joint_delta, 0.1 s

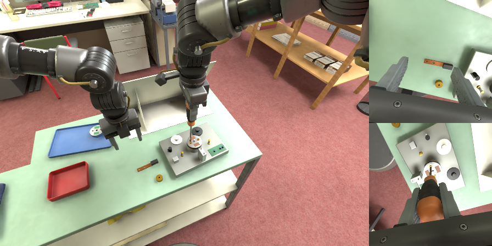R joints 121 -5 -125 88 -52 31 -104, 528 -5 237, 0 0 -100, 95 32 0, 29. L joints 102 29 -114 112 -69 3 20, 483 213 132, 0 0 -100, 49 -87 0, 72. Torso joints 715. Base. Camera 128 3 648, 66 2 -76, 3 -100 0

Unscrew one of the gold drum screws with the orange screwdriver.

R471512550484432480763471 B500500500
